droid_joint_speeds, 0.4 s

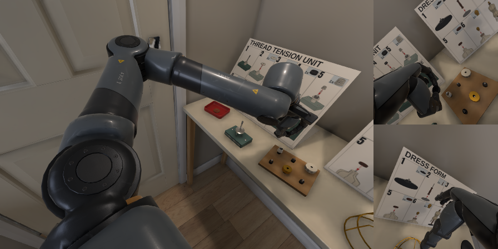R joints 95 67 -66 94 -108 95 -107, 592 -162 228, 0 1 -100, 88 -48 0, 96, tips 17 -13 122, 29 106 123, 6 107 125, -18 107 121. L joints 83 76 -81 124 64 -57 62, 579 124 101, -1 -1 -100, -96 26 1, 6, tips 17 -31 107, 25 -62 109, 6 -45 64, -14 -42 56. Torso joints 469. Camera 106 63 470, 49 55 -67, 75 -66 0

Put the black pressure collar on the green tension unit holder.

[0.00, 0.00, 0.00, 0.00, 0.00, 0.00, 0.00, 0.00, 0.000, 0.000, 0.000, 0.000, 0.000, 0.000, 0.000, 0.000, 0.000, 0.000, 0.000, 0.000, -0.16, 0.62, 0.06, 0.24, 0.07, 0.08, -0.06, 1.00, 0.000, 0.000, 0.000, 0.000, 0.000, 0.000, 0.000, 0.000, 0.000, 0.000, 0.000, 0.000, -0.002]
